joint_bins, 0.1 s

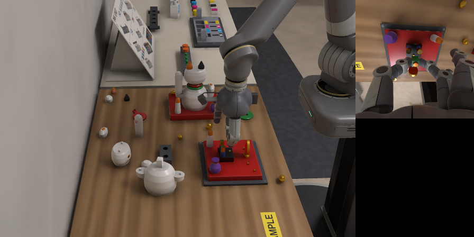R joints -28 13 5 117 -21 60 110, 446 231 99, 1 -5 -100, 0 -100 5, 11, tips 0 -17 175, 30 96 176, 0 17 177, -30 99 175. Torso joints 643. Base. Camera 647 1365 904, -3 -84 -54, -100 4 0

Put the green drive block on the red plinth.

128 129 128 128 128 127 129 0 128 128 128 128 128 128 128 128 128 128 127 128 128 128 128 128
